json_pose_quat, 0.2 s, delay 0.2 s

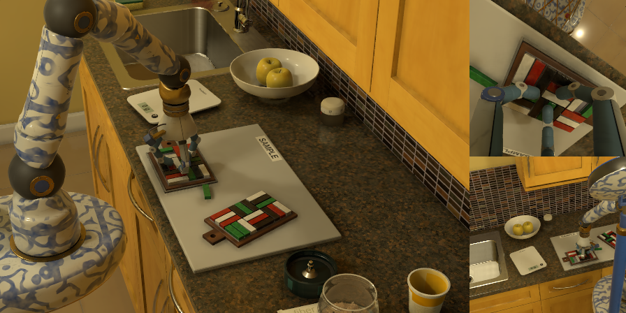R 390 134 30, 0 0 -100, -2 100 0, 28, tips 0 -22 133, 19 11 133, -19 11 132. Base. Camera 12 -1372 1056, 27 79 -54, 94 -33 -1
{"arm": {"position": [0.390, 0.134, 0.030], "rotation": [0.001, -0.010, 1.000, 0.000], "gripper": 0.028, "thumb": [0.000, -0.022, 0.133], "index": [0.019, 0.011, 0.133], "middle": [-0.019, 0.011, 0.132]}, "base": [0.000, 0.000, 0.000]}

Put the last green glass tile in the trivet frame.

{"arm": {"position": [0.393, 0.120, 0.040], "rotation": [0.001, 0.003, 1.000, 0.000], "thumb": [0.000, -0.021, 0.133], "index": [0.018, 0.011, 0.133], "middle": [-0.019, 0.010, 0.132]}}
